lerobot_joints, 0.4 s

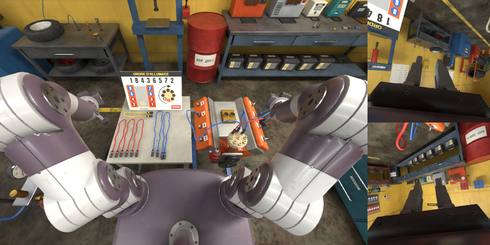R joints 32 -10 38 118 0 -25 0, 443 -424 1274, 73 -46 -51, 53 85 0, 30. L joints 31 -8 35 119 2 -26 -1, 447 428 1277, 74 46 -50, -53 84 -1, 29. Torso joints 886. Base. Head 0 57. Camera 11 4 1748, 54 0 -84, 0 -100 0
{"right_j1.pos": 31.9, "right_j2.pos": -10.1, "right_j3.pos": 37.7, "right_j4.pos": 117.9, "right_j5.pos": 0.1, "right_j6.pos": -25.0, "right_j7.pos": 0.1, "right_grip.pos": 32, "left_j1.pos": 30.9, "left_j2.pos": -8.4, "left_j3.pos": 34.7, "left_j4.pos": 119.5, "left_j5.pos": 2.4, "left_j6.pos": -26.2, "left_j7.pos": -1.2, "left_grip.pos": 31, "t1.pos": 885.9, "forward.pos": 0.0, "left.pos": 0.0, "turn_left.pos": 0.0, "pan.pos": 0.1, "tilt.pos": 57.3}

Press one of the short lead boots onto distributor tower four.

{"right_j1.pos": 32.5, "right_j2.pos": -9.6, "right_j3.pos": 37.7, "right_j4.pos": 117.4, "right_j5.pos": -1.3, "right_j6.pos": -25.0, "right_j7.pos": 1.1, "right_grip.pos": 32, "left_j1.pos": 30.3, "left_j2.pos": -8.7, "left_j3.pos": 34.6, "left_j4.pos": 119.8, "left_j5.pos": 3.9, "left_j6.pos": -26.2, "left_j7.pos": -2.3, "left_grip.pos": 31, "t1.pos": 885.9, "forward.pos": 0.4, "left.pos": 53.6, "turn_left.pos": 0.0, "pan.pos": 0.0, "tilt.pos": 57.3}
